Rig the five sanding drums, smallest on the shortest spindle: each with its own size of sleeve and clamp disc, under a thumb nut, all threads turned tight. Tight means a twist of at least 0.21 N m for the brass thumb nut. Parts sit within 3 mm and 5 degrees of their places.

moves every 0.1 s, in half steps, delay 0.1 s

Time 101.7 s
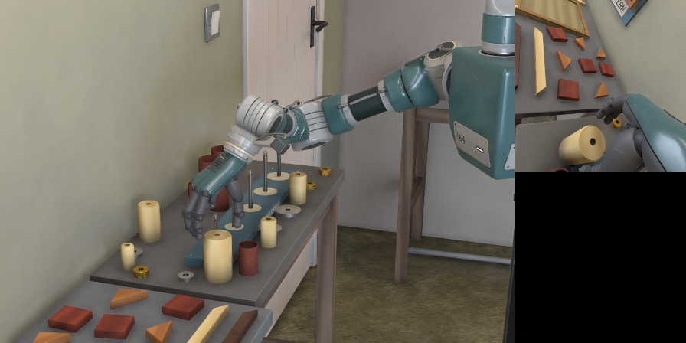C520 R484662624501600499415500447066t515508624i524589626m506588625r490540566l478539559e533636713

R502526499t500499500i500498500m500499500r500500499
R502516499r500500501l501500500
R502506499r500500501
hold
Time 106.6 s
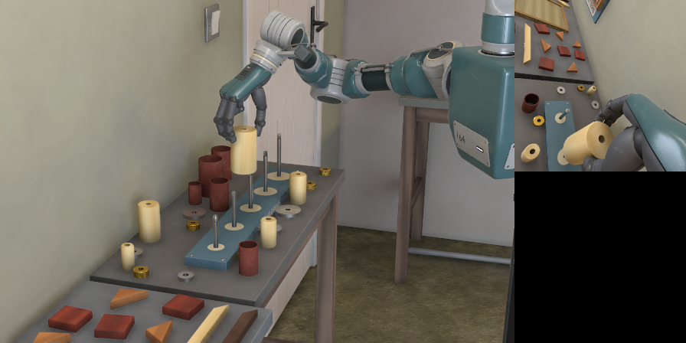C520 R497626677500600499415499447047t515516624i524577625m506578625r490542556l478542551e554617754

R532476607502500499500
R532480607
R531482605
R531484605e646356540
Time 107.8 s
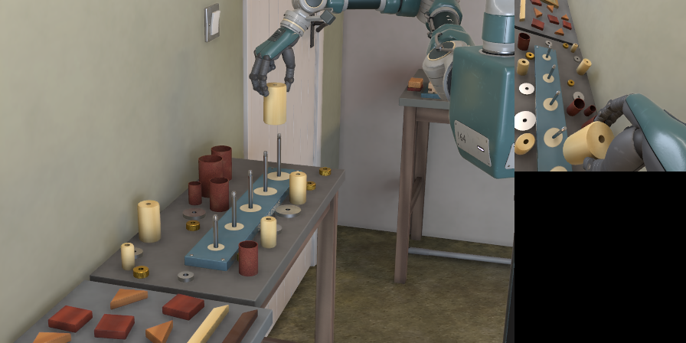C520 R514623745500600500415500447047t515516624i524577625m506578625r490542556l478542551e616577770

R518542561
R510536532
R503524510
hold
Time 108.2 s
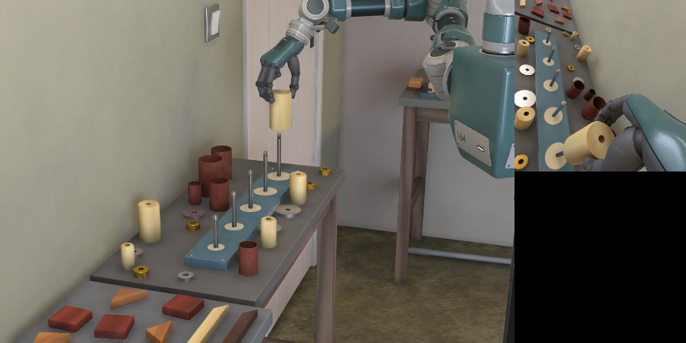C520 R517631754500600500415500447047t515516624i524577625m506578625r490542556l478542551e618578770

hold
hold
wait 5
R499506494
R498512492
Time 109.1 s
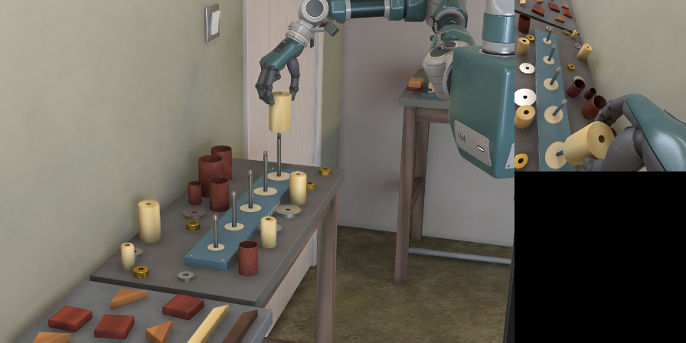C520 R517631754500600500415500447047t515516624i524577625m506578625r490542556l478542551e618578770

R499514494
R501514497
R501520497
R501526497
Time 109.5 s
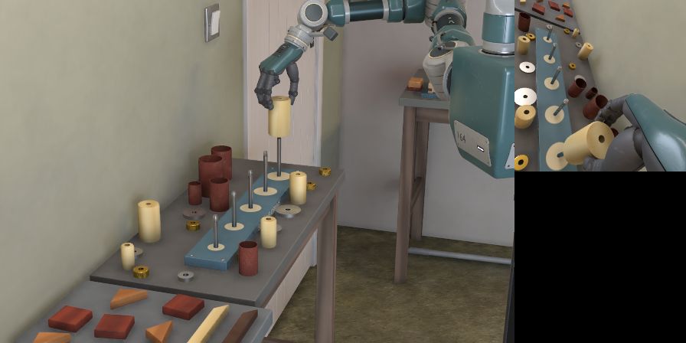C520 R516634754500600500415500447047t515516624i524577625m506578625r490542556l478542551e617579770

R502538499
R502546499
R501552497
R501552497
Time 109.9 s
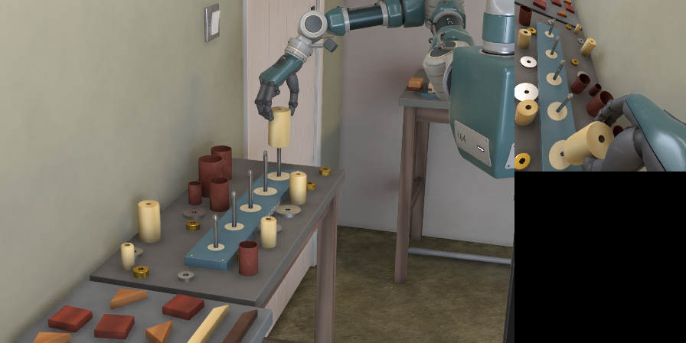C520 R516643754500600500415501447047t515516624i524577625m506578625r490542556l478542551e616580771

R501552497
R502552496
R502552496
R501550497
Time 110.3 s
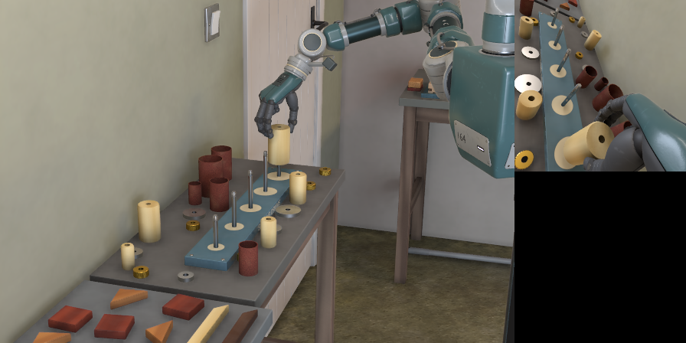C520 R516654754500600501415501447047t515516624i524577625m506578625r490542556l478542551e614582771

R501536497
R501520497
hold
Rt503518497r500501499
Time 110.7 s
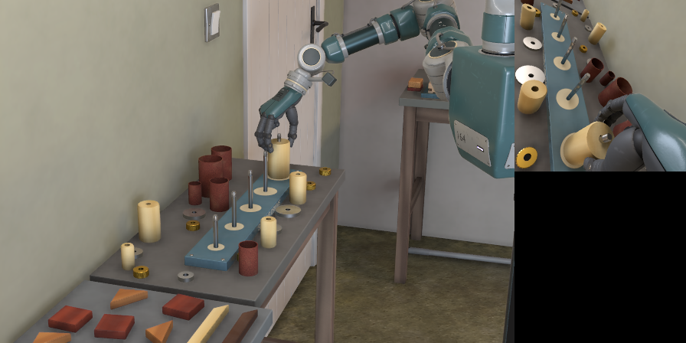C520 R516661754500600501415501447047t514516624i524577625m506578625r490542556l478542551e613583772

hold
R501500497
Rt501513498i499494499m500493498
Rt500505500i500498500m500498500
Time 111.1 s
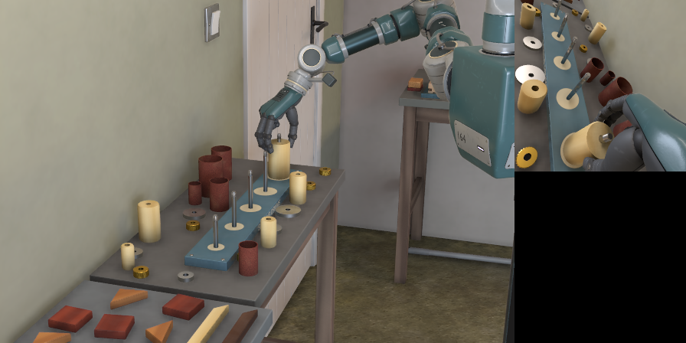C520 R516661754500600501415501447048t515515624i524577625m506578625r490543556l478542551e613583772

R501498497t499500500i500501500m500501500
R501496497t500499500i500501500m500502500
R501494497t500499500i500502500m500502500
R501484497t500498500i500503500m500502500
R501472497t500495500i500506500m500505500r500499502l500499501
R497450490t500491500i500508500m500508500r500497503
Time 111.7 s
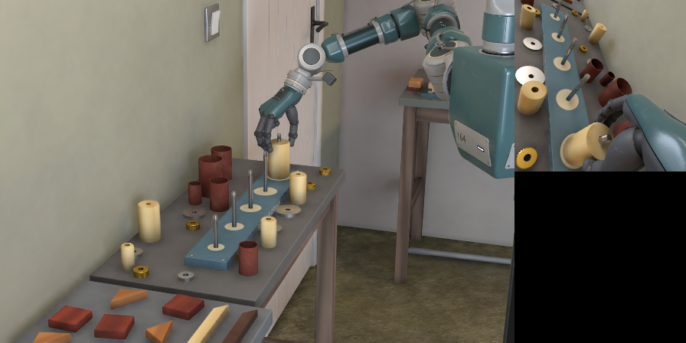C520 R516659753500600501415501447053t515512624i524580625m506580625r490543556l478542551e613582771

R485432479504500502500t500493500r500499505l501498505
R466430455507500503500t500496500i500504500r500499503l500499503
R448442433508500505500r500500506l501498506
R437458419509500506500t500501500r500499505
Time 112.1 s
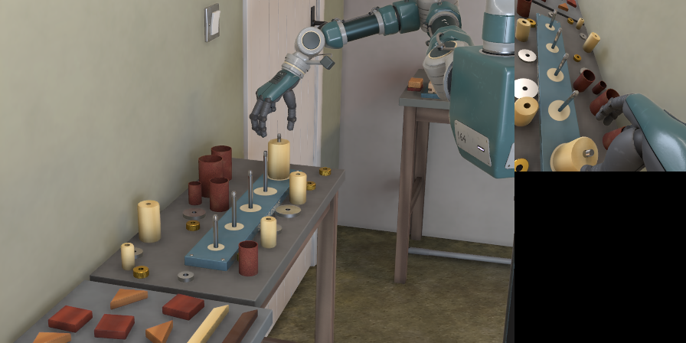C520 R512646748499600503415501447067t515505624i524587625m506588625r490541560l478540555e610580771

R432470415510500505500l501499504
R431480413510500505500r500500502
R431486413511500507500
R431490413510500508500r500500501
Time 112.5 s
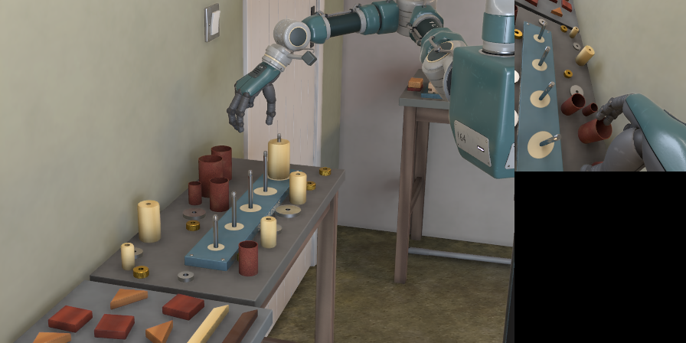C520 R495640728494599511415501447067t515506624i524588625m506588625r490540565l479539559e593587772

R430494411510500508500
R430498411511500507500
R430502411511498507500
R433504412510498508500
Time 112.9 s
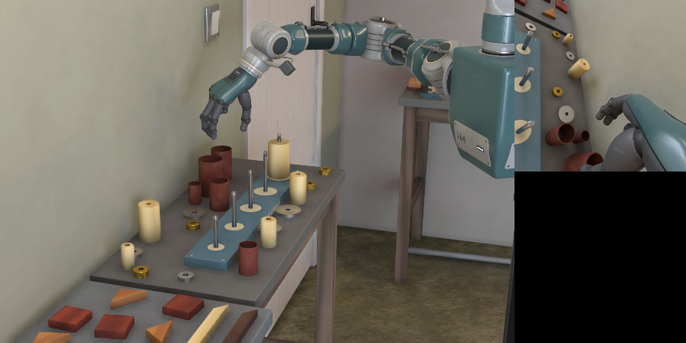C520 R482639713490598517415500448067t515506624i524588625m506588625r490540566l479539559e570606765

R433508412511500510500e403562437
R434512414512500509500e409548431
R431516413511500507500e415540425
R432522415510500508500
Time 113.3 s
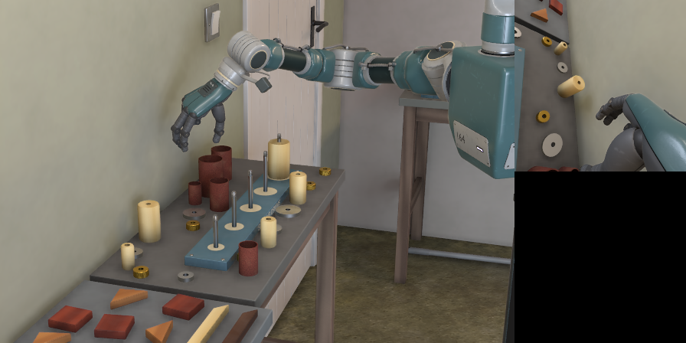C520 R468642695485596524415500447067t515506624i524588625m506588625r490540566l479539559e550617751

R435526415510500508500
R436534417510500508500
R438542421509500506500
R448552433509498506500
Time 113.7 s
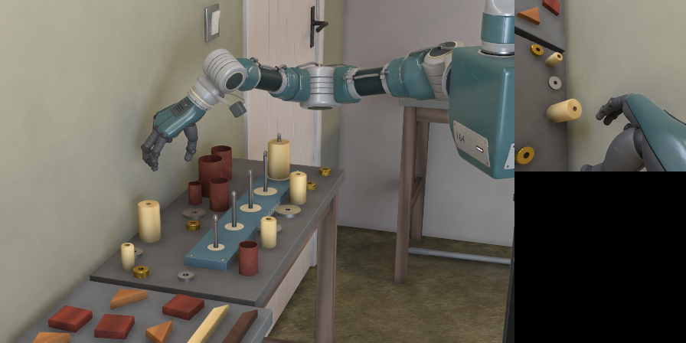C520 R454648678481593530415500448067t515506624i524588625m506588625r490540566l479539559e537623733

R462556448506498506500
R478550471505500504500
R492536486
R501518497
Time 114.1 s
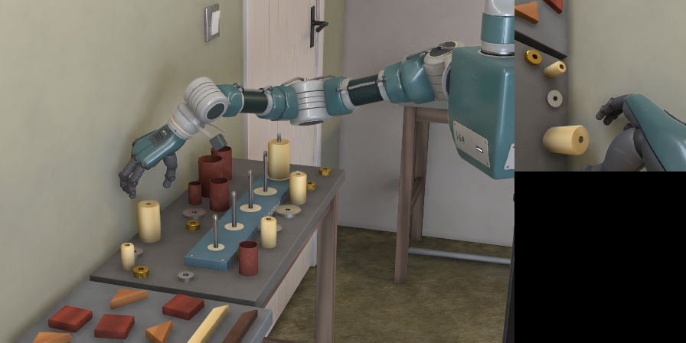C520 R446659669479591535415500447067t515506624i524588625m506588625r490540566l479539559e534627725

hold
hold
R502498499
R502500499t500503500i500497500m500497500
R502512499t500505500i500495500m500495500
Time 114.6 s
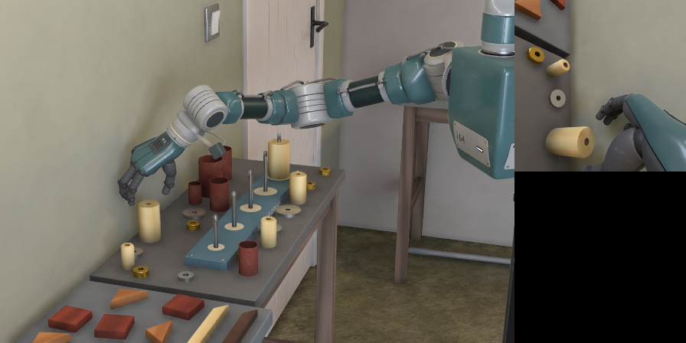C520 R446660669478591534415500447066t515506624i524587625m506588625r490540566l479539559e534628725

R502524499t500505500i500495500m500495500
R502534499t500505500i500495500m500495500
R502534499t500504500i500495500m500495500
R502526499t500504500i500495500m500495500
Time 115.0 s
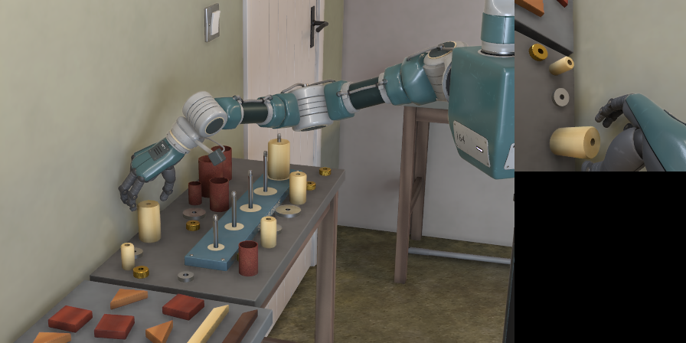C520 R446665669478591534415500447055t515512624i524582625m506582625r490540566l479539559e535630725

R502516499t500504500i500495500m500495500
Rt500504500i500495500m500495500
Rt500504500i500495500m500495500
R503498498t500504500i500495500m500495500
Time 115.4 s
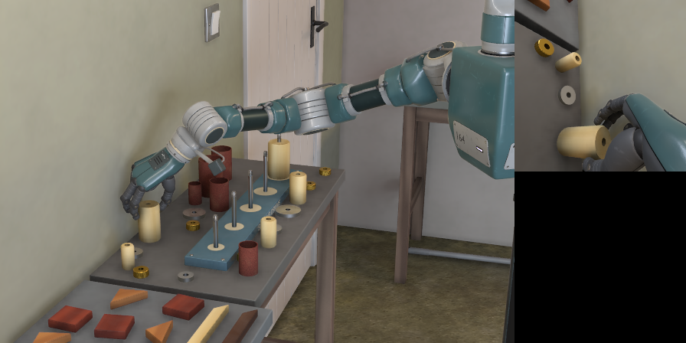C520 R446668669478591534415500447044t515516624i524575625m506575625r490540566l479539559e535631725

Rt500499500i500495500m500495500
Rt500503500i500499500m500499500
Rt501510498i499497499m500497498r500500498l500501499
Rt501519497i499495499m500495498r500500497l500500497
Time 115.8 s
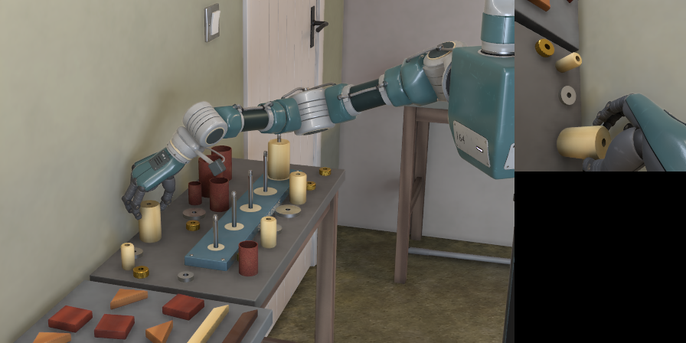C520 R446668669478591534415500447043t515515625i524572626m506572626r490540566l479539559e535631725

Rt501519496i499492498m500493497l501500497
Rt501518497i499490498m500491498r500500497l501500497
Rr500500497l501501498
Rl500500498
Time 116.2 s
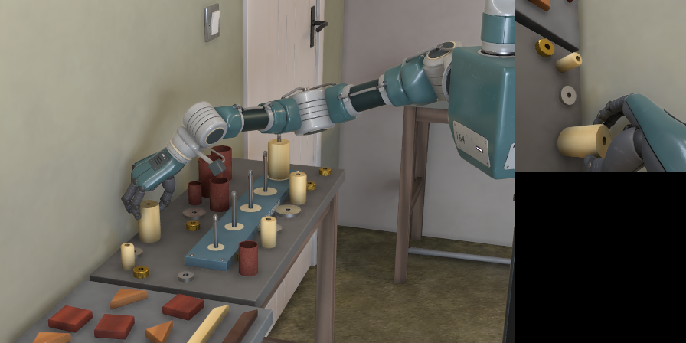C520 R446669669478591534415500447040t515518624i524573625m506573625r490540562l479539556e535631725

R503498501r500500497l500500498
hold
Rr500501497l500501498
R503496498
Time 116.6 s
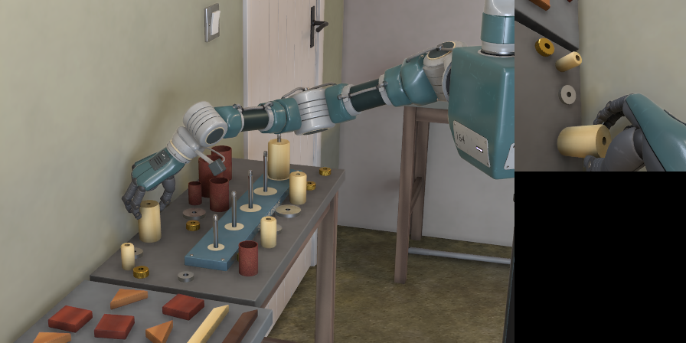C520 R446669669478591534415500447040t515518624i524573625m506572625r491540558l479540553e535631725

hold
R503490498r499501498l500501499
R504476500e497486507
R515454510
R533434527
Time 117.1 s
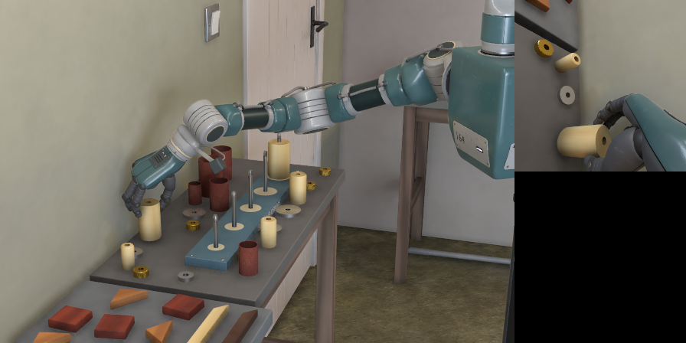C520 R447666670478591534415500447040t515518624i524573625m506573625r490541556l478541552e535629727

R553424545r500502499l500501499
R567428557
R573436563
R577442566
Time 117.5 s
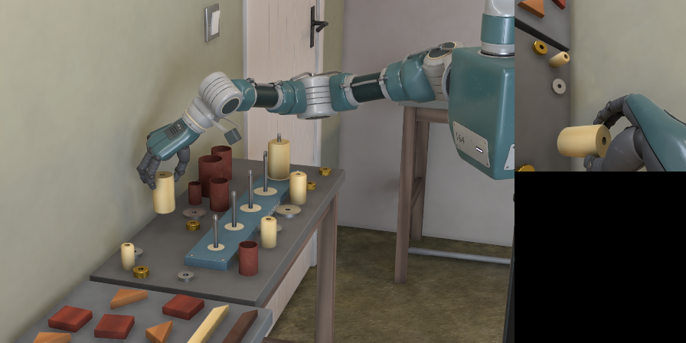C520 R459650681478591534415499447040t515518624i524573625m506572625r490543556l478542551e542623740

R578446567
R580450571
R583454571
R584458573
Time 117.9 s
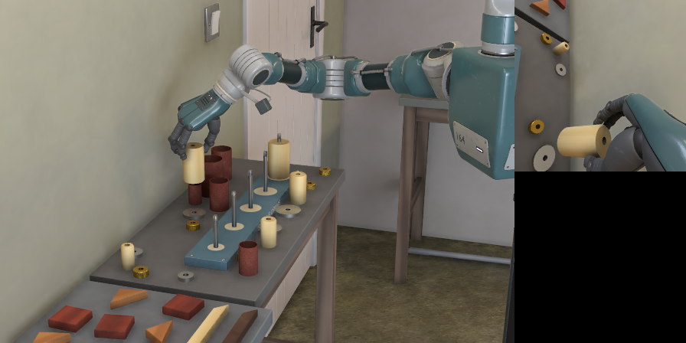C520 R474639696477591534415499447040t515518624i524573625m506572625r490543556l478542551e556615756

R584462573
R584466573
R587470574
R587476574
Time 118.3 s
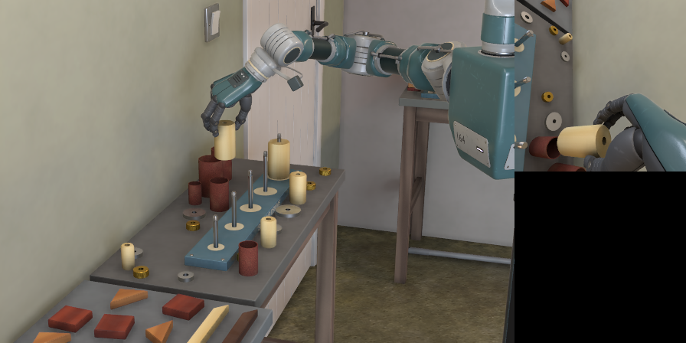C520 R489633710477591534415499447040t515518624i524573625m506572625r490543556l478542551e578600769

R583488571e642402526
R577506566e631414508
R559518551
R534526529
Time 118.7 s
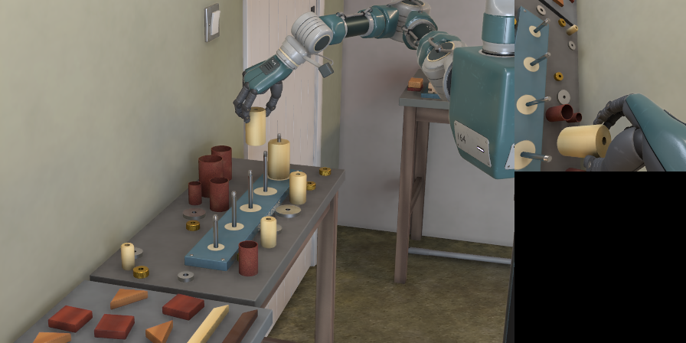C520 R505632725477591534415499447040t515518624i524573625m506572625r490543556l478542551e603582772

R512522509
hold
hold
hold
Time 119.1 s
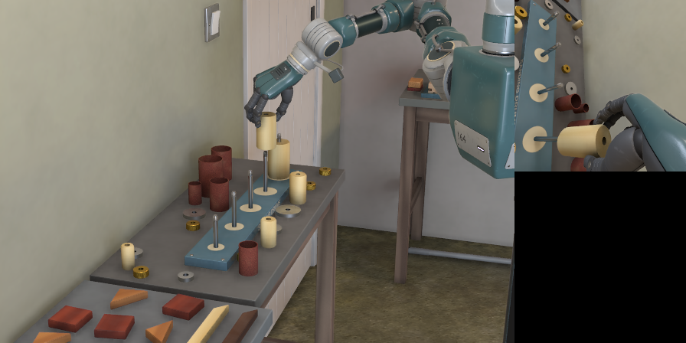C520 R508636727478591534415499447040t515518624i524573625m506572625r490543556l478542551e606581771

hold
R500504500498500501500
R499512498497500502500
R501514497497500502500
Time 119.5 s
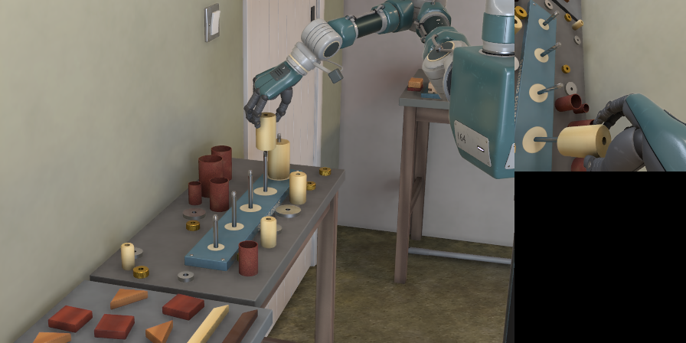C520 R507637727477592533415498447040t515518624i524573625m506572625r490543556l478542551e606580771

R502516496
R502520499
R502528499
R502542499
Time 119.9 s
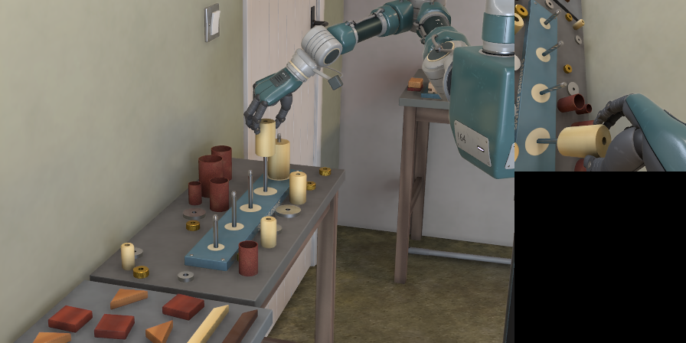C520 R507643727477592532415497447040t515518624i524573625m506572625r490543556l478542551e605581772

R502554496
R502562496
R501564497
R501564497
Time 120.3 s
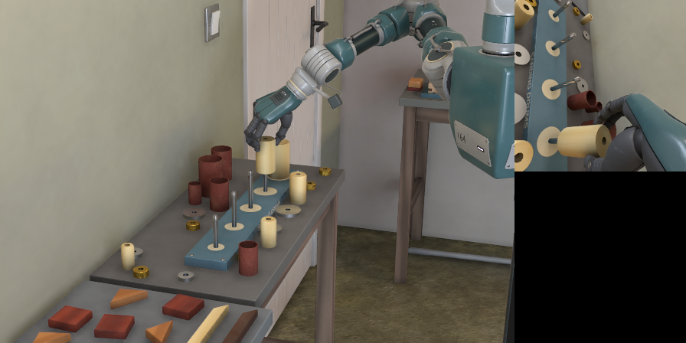C520 R507654727477592532415497447040t515518624i524573625m506572625r490543556l478542551e602583772

R503560498
R503542498
R502522499
hold
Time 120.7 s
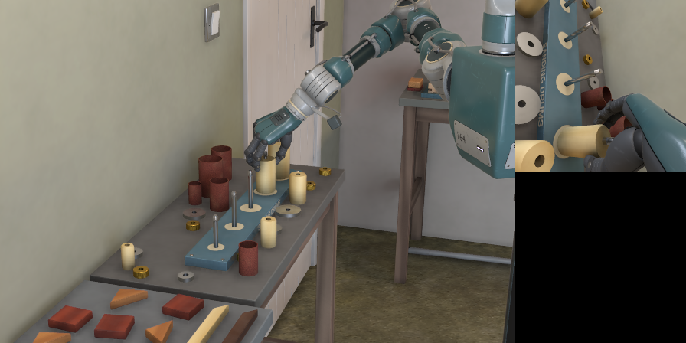C520 R507663727477592532416497446040t515518624i524573625m506572625r490543556l478542551e599586772

hold
Rt500513498i500493499m500493498
R502498499t500504500i500498500m500498500
R502496499t500499500i500501500m500501500
R501494497t500499500i499502500
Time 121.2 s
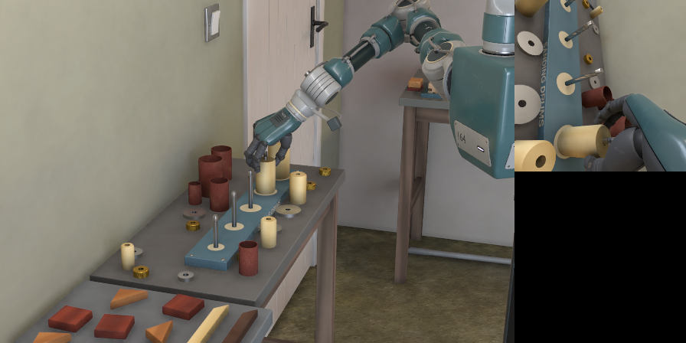C520 R508663727477592532416498447041t515517624i524573625m506573626r490543556l478542551e599586772

R501484497t500499500i500502500m500502500
R502472496t500498500i500502500m500502500
R511450496496500498500t500495500i500506500m500507500r500499501l500499501
R520436495491502494500t500492500i500509500m500510500r500499502e537472496
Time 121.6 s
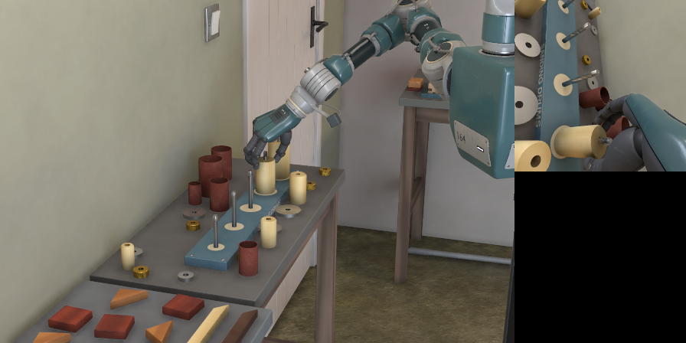C520 R508659727477592532416498447046t515515624i524576625m506575626r490543556l478542551e601583772

R537446492481504488500t500495500r500498506l500499504e548468494
R550470491474504483500r500499504l501498506
R557496489470506481500r500499507
R557514489469506479500l500500503
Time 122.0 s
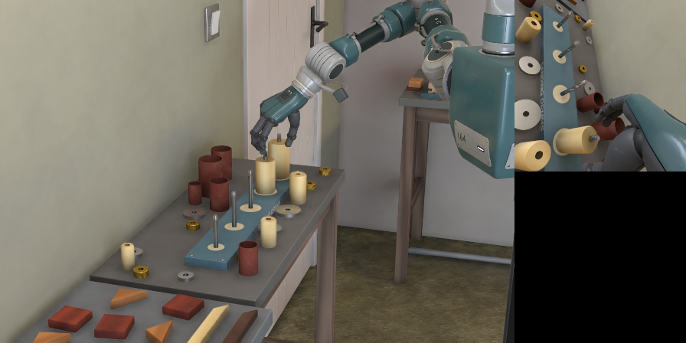C520 R516651725486597519414498449060t515509624i524584625m506585626r490541561l478540556e610576770

R549534489471506483500r500499504l500500502
R541546491476504487500r500500502
R526546493485502490500l501499502
R511534496r500500501
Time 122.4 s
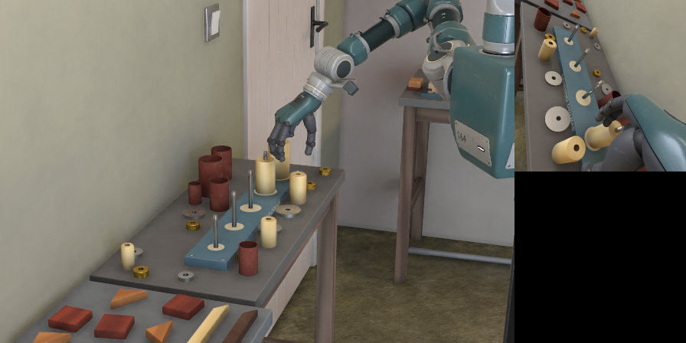C520 R526658723498600501412499452060t515509624i524584625m506585626r490540565l478540558e613574769

R502520496
hold
hold
hold
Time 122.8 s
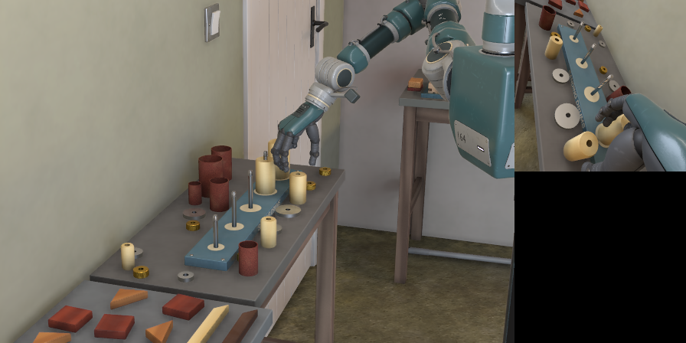C520 R527662723499600500412499452060t515509624i524584625m506585626r490540566l479539559e612574770

hold
hold
R498500497
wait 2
R501500497
hold
R501502497t500503500i500497500m500497500
R501512497t500505500i500495500m500495500
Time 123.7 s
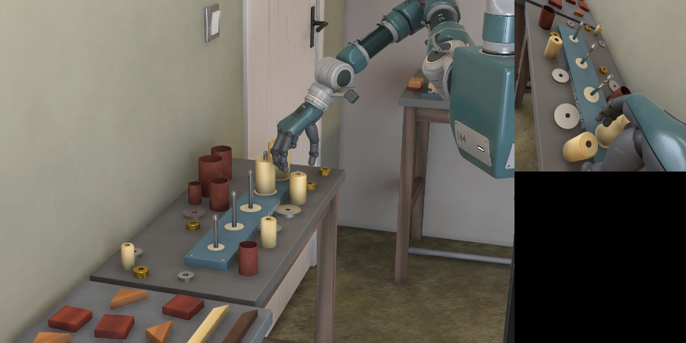C520 R526662723499600500412499452060t515509624i524584625m506585626r490540566l479539559e612575770

R502524496m500495500
R502532496t500505500i500495500m500495500
R501532497t500504500i500495500m500494500
R501526497t500504500i500495500m500494500
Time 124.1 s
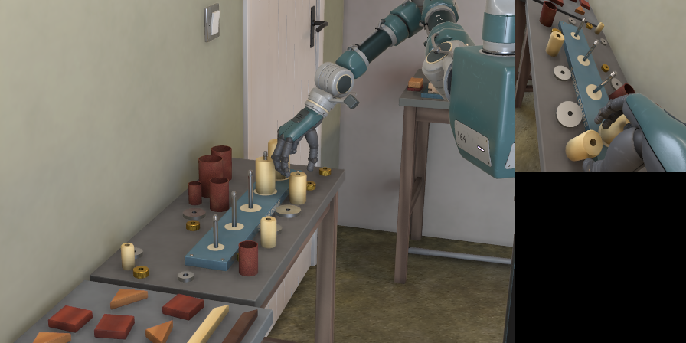C520 R526667723499600500412499452049t515514624i524578626m506579626r490540566l479539559e609577770

R501518497t500504500i500495500m500494500
Rt500504500i500495500m500494500
Rt500504500i500495500m500494500
Rt500504500i500494500m500494500
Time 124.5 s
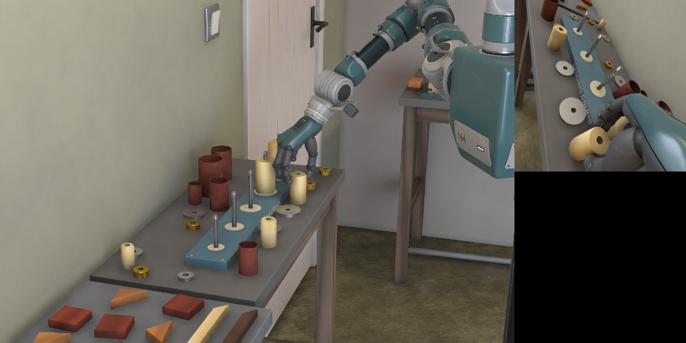C520 R526670723499600500412499452038t515519624i524572626m506571626r490540566l479539559e608578771

Rt500499500i500494500m500499500
Ri500497500m500500499
Rt501508498i499498499m500496498r500500499
Rt501517497i499496498m500493497r500500497l500500498
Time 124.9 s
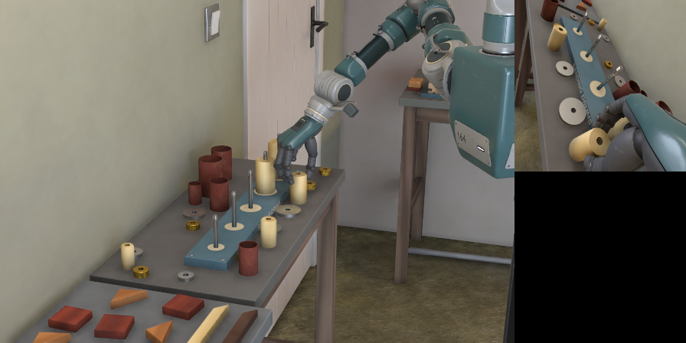C520 R526670723499600500412499452036t515517625i524567626m506569625r490540566l479539559e608578771

Rt501513498i499497499m500494499l501500497
Rt501513498i499495499m500493498r500500497
R502488496i499494499r500500497l501501497
R501474497t501513498r500500497
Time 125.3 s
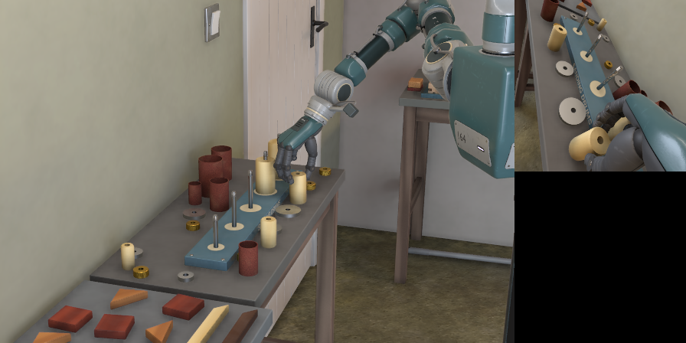C520 R526670723499600500412499452033t515520624i523568625m507569625r490540563l479539557e608577771

R492450491m499492498r500500497l500500498
R481432481t501514497r500500497l500500498e511498498
R467422469t501516497i500493498m499491497l500500498e495514503
R455422460t501518496i499492498r500501497l500501498
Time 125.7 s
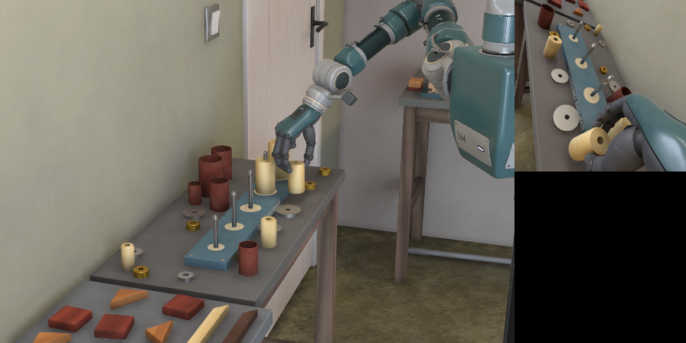C520 R523659721499600500412499452033t515520624i523568625m506568626r490540559l479540554e610577770

R444426454m500490496l500501498
R440432450t500518496i499494498
R436438448r499501499l500501499
R435446446
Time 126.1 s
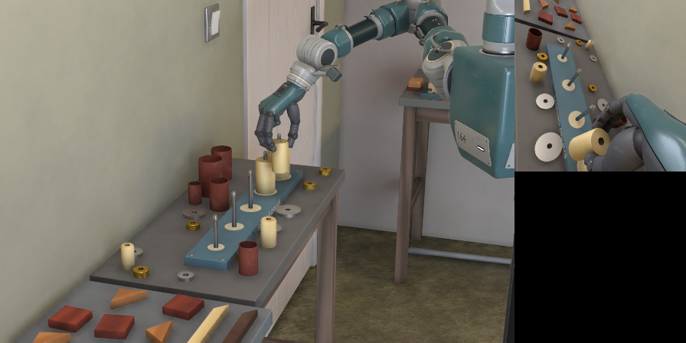C520 R510642710499600500412499453032t515521624i524567625m506568625r490541557l478541552e597585772

R436464448
R444484454r500502499
R464504471
R485514486
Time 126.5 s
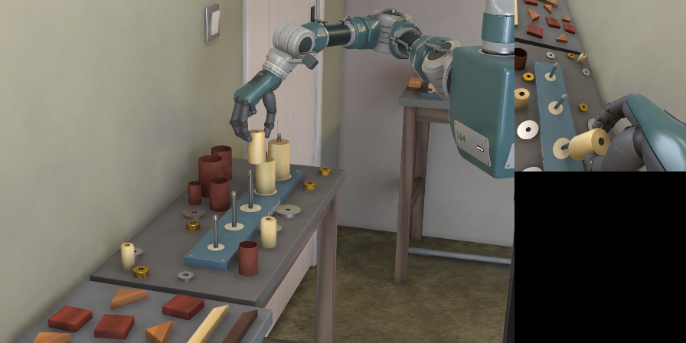C520 R499638702500600499412499453032t515521624i524567625m506568625r490542556l478541551e581597770

R500512496
hold
hold
hold
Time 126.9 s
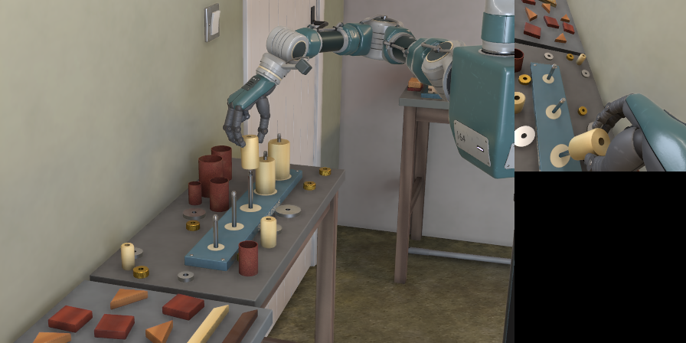C520 R498640701499600499412499453032t515521624i524567625m506568625r490543556l478541551e580598770

hold
hold
R503498498
hold
hold
R503498498
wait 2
R504502495508500505500
R506508494512500509500
R505514492511500507500
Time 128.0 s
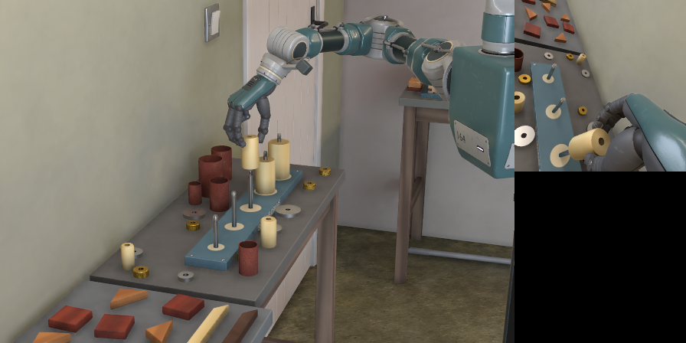C520 R498640701497600502412499453032t515521624i524567625m506568625r490543556l478541551e580598770

R504518495
R503522498
R503526498t499517496i499494499
R503538498
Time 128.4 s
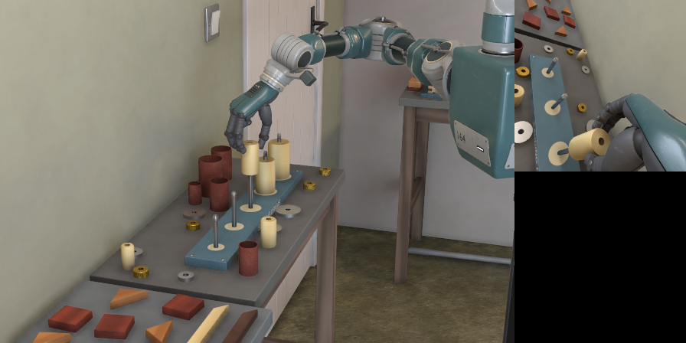C520 R499645700495600506412499453032t515521624i524567625m506568625r490543556l478541551e580598769

R503548498
R503554498
R502556499
R502556499
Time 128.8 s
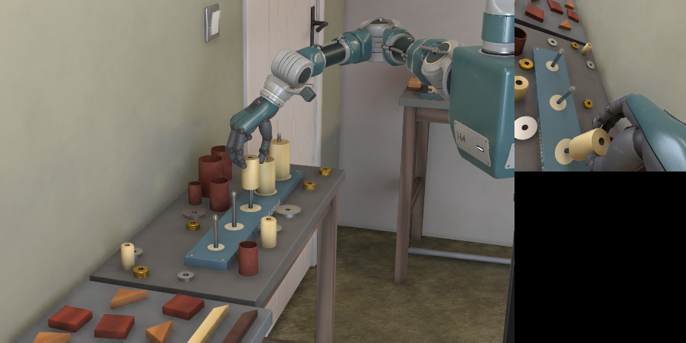C520 R499655700495600506412499453032t514521624i523567625m506568625r490543556l478541551e579599769

R502552499
R503536498
R503520498
R502506499
